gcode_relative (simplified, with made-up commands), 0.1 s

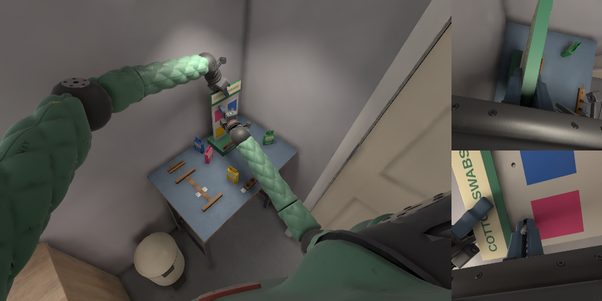R 895 -331 1046, 100 2 -1, -1 0 -100, 4. L 936 -365 1105, 17 -46 -87, -94 -34 0, 15. Base. Head -23 49. Camera 135 -34 1693, 60 -25 -76, -39 -92 0

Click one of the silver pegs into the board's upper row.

T1 G91 G1 X0.0 Y0.0 Z0.0 A0.0 B0.0 C0.0 S21.8
T2 G91 G1 X0.0 Y0.0 Z0.0 A0.0 B0.0 C0.0 S0.0
